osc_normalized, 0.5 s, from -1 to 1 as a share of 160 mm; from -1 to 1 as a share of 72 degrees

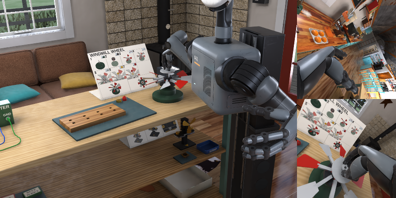R 70 -670 189, 2 0 -100, 18 -98 0, 17, tips 16 29 123, 25 63 125, 6 61 124, -14 42 56. L 235 529 408, 89 -45 -1, -42 -84 34, 96, tips 17 13 122, 29 -106 123, 6 -107 125, -18 -107 121. Base. Camera 623 1163 772, -21 -90 -38, -97 24 -3

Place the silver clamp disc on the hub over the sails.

[-0.001, 0.003, -0.104, 0.005, -0.001, 0.000, 0.96, 0.000, 0.000, 0.000, 0.000, 0.000, 0.000, 0.000, 0.000, 0.000, 0.000, 0.000, 0.000, 0.000, 0.000, 0.000, 0.000, 0.000, 0.000, -1.00, 0.000, 0.000, 0.000, 0.000, 0.000, 0.000, 0.000, 0.000, 0.000, 0.000, 0.000, 0.000, 0.000, 0.000, 0.000]
